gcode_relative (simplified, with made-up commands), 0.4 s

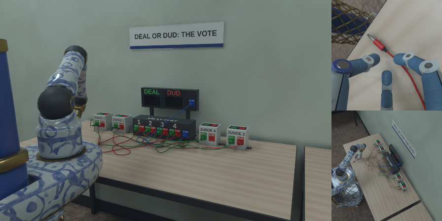R 347 283 52, -61 -13 -78, 76 16 -63, 26, tips 0 -21 147, 18 11 147, -18 11 147. Base. Camera -574 -703 489, 88 43 -21, 43 -90 -2

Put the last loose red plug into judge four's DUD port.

G91 G1 X-23.5 Y-6.1 Z-13.4 A0.0 B0.2 C0.1 S26.0
